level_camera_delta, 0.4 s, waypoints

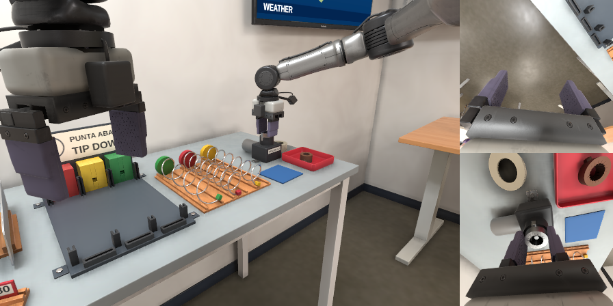R 118 246 891, 0 100 1, 62 1 -78, 38. L -135 97 254, 0 100 0, 35 0 93, 94. Base. Camera 343, -1 34 94, 100 2 0

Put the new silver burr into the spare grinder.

R500502500500500500514 L500500500 B500500500
